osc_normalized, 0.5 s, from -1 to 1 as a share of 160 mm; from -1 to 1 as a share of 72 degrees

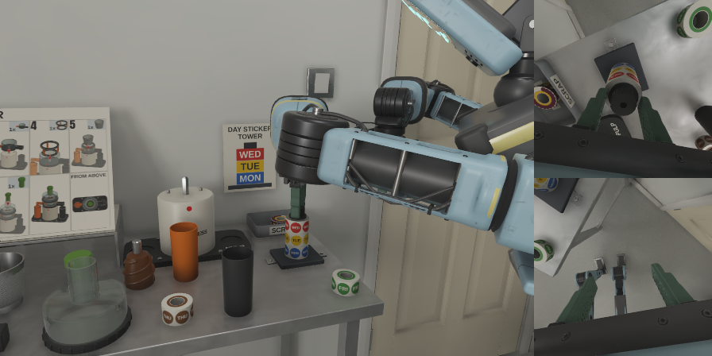R 357 -188 168, 0 0 -100, 5 -100 0, 76. L 531 -61 130, 0 1 -100, -16 99 1, 44. Base. Camera 222 741 434, 42 -87 -26, -90 -44 1

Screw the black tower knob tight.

[0.000, 0.000, 0.000, 0.000, 0.000, 0.000, -0.38, 0.001, 0.001, 0.005, 0.000, -0.011, 0.826, 0.19, 0.000, 0.000, 0.000]
